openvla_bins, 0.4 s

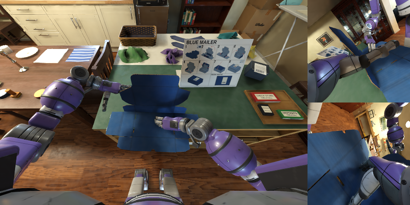R 76 113 598, -4 -2 100, -100 -2 -4, 96, tips 14 -13 122, 23 107 124, 4 106 125, -13 107 122. L -181 -19 588, 27 53 81, -96 15 22, 96, tips 123 -18 43, 26 -141 100, 5 -150 106, -18 -145 97. Base. Head 0 57. Camera 578, 0 -54 -84

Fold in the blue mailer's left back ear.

128 127 129 76 130 129 239 129 129 128 128 127 128 128 128 128 128 128 128 115 127 174 129 109 98 255 128 128 128 128 128 128 128 128 128 128 128 128 128 128 128 128 128
